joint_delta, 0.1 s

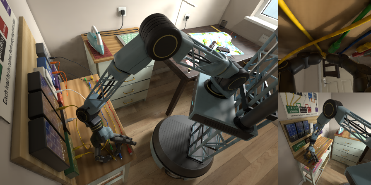R joints -38 59 -1 89 -135 -65 -50, 470 524 748, -63 31 -71, -54 -84 11, 8, tips 0 -19 157, 30 125 156, 0 13 160, -30 125 157. Torso joints 448. Base. Camera 335 702 1519, 18 -64 -75, -92 -37 10

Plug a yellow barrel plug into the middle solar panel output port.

R500502498500498496505492t500501500i500499501m500496498r500501500 B500500500
